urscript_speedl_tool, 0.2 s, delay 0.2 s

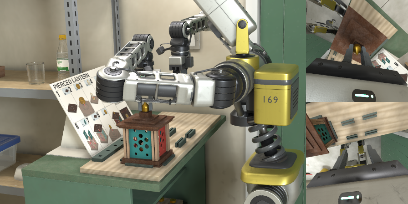R 87 366 1780, 0 100 0, 37 0 93, 59. L -41 390 1612, 0 100 0, -100 0 5, 23. Base. Camera 1440, -1 23 97, 100 4 0

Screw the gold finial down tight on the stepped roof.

speedl(in_tool([0.000, 0.000, 0.000, 0.00, 0.00, 0.00]), a=5) # right
rq_move(117) # right
speedl(in_tool([0.000, 0.000, 0.000, 0.00, 0.00, 0.02]), a=5) # left
rq_move(178) # left
set_base([0.000, 0.000, 0.00])
